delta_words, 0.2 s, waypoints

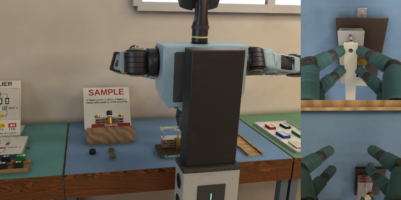R 366 508 1633, -9 100 -1, 20 0 -98, 50, tips 18 -33 131, 19 33 131, -19 33 131, -19 -33 131. L 169 546 1538, 0 100 0, 19 0 -98, 13, tips 19 14 130, 19 -15 130, -19 -15 130, -19 14 130. Base. Camera 666, 0 26 96, 100 -2 0

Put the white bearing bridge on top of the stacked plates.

R right 0 open 1i500500500m500500500r500500500 L right 6 down 3 away 1 tipaway 0 close 13t500481490i500532481m500532481r500468480 B500500500
